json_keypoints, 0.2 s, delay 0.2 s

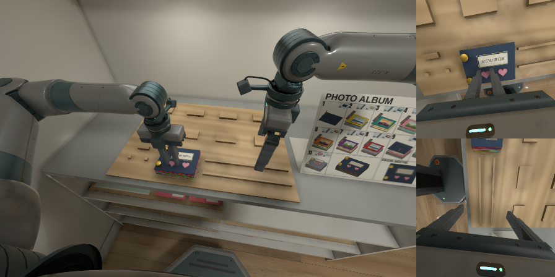R 447 -101 167, 1 0 -100, 99 -14 1, 128. L 432 190 57, 0 -4 -100, -2 -100 4, 24. Base. Head 9 47. Camera 134 13 525, 67 10 -73, 15 -99 0
{"right": {"points": [446.4, -100.5, 287.1, 373.9, -90.7, 166.6, 520.5, -111.1, 167.6]}, "left": {"points": [432.4, 195.6, 177.0, 431.8, 168.2, 58.1, 432.7, 212.7, 56.1]}, "base": [0.0, 0.0, 0.000], "head": [0.150, 0.819]}

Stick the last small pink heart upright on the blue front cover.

{"right": {"points": [446.4, -100.5, 287.1, 373.9, -90.6, 166.6, 520.5, -111.0, 167.6]}, "left": {"points": [432.4, 195.6, 177.0, 431.6, 160.8, 58.4, 432.8, 220.0, 55.9]}}
